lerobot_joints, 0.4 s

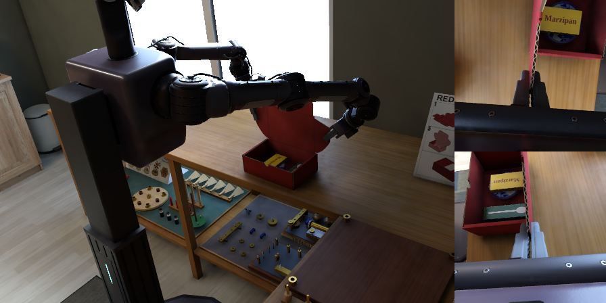R joints 79 21 -125 18 -46 77 24, 647 -255 939, -2 71 -71, 100 0 -2, 2. L joints 86 8 -107 35 -66 29 34, 647 73 943, -2 -35 -94, -100 -1 3, 2. Torso joints 799. Base. Camera -564 -1009 1723, 60 63 -49, 67 -73 -12
{"right_j1.pos": 79.4, "right_j2.pos": 21.2, "right_j3.pos": -125.2, "right_j4.pos": 17.9, "right_j5.pos": -46.2, "right_j6.pos": 76.6, "right_j7.pos": 24.4, "right_grip.pos": 2, "left_j1.pos": 85.7, "left_j2.pos": 7.7, "left_j3.pos": -106.8, "left_j4.pos": 35.1, "left_j5.pos": -66.2, "left_j6.pos": 29.5, "left_j7.pos": 33.9, "left_grip.pos": 2, "t1.pos": 799.1, "forward.pos": 0.0, "left.pos": 0.0, "turn_left.pos": 0.0}

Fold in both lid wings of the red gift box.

{"right_j1.pos": 79.3, "right_j2.pos": 24.8, "right_j3.pos": -113.6, "right_j4.pos": 22.0, "right_j5.pos": -57.5, "right_j6.pos": 65.9, "right_j7.pos": 16.7, "right_grip.pos": 0, "left_j1.pos": 85.1, "left_j2.pos": 11.4, "left_j3.pos": -102.7, "left_j4.pos": 41.0, "left_j5.pos": -65.9, "left_j6.pos": 24.1, "left_j7.pos": 38.5, "left_grip.pos": 0, "t1.pos": 799.0, "forward.pos": -0.1, "left.pos": -0.2, "turn_left.pos": 0.0}
